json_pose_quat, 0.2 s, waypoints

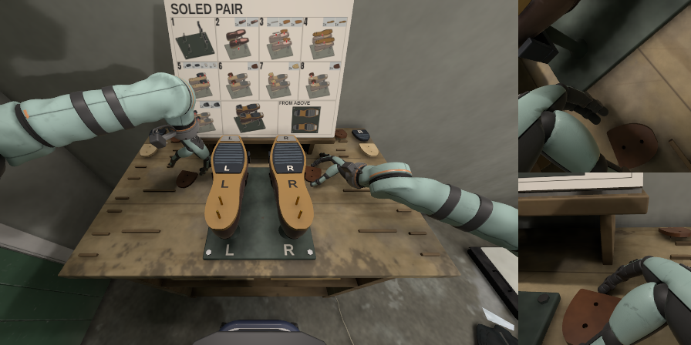R 584 -172 8, 16 70 -69, 96 -26 -5, 81, tips 14 -8 103, 18 70 105, 3 129 86. L 559 199 60, -5 60 -80, -16 78 60, 68, tips 13 1 104, 18 -80 106, 3 -80 105. Base. Head 0 33. Camera 236 0 420, 65 0 -76, 0 -100 0
{"right": {"position": [0.584, -0.172, 0.008], "rotation": [0.254, -0.736, -0.552, -0.298], "gripper": 0.081, "thumb": [0.014, -0.008, 0.103], "index": [0.018, 0.070, 0.105], "middle": [0.003, 0.129, 0.086]}, "left": {"position": [0.559, 0.199, 0.060], "rotation": [0.001, -0.087, 0.943, 0.320], "gripper": 0.068, "thumb": [0.013, 0.001, 0.104], "index": [0.018, -0.080, 0.106], "middle": [0.003, -0.080, 0.105]}, "base": [0.000, 0.000, 0.000], "head": [0.002, 0.569]}

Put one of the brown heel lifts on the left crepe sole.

{"right": {"position": [0.584, -0.172, 0.007], "rotation": [0.256, -0.737, -0.551, -0.296], "index": [0.017, 0.070, 0.105]}, "left": {"position": [0.556, 0.203, 0.059], "rotation": [0.000, -0.161, 0.944, 0.288], "gripper": 0.069, "middle": [0.003, -0.079, 0.105]}, "head": [-0.001, 0.566]}
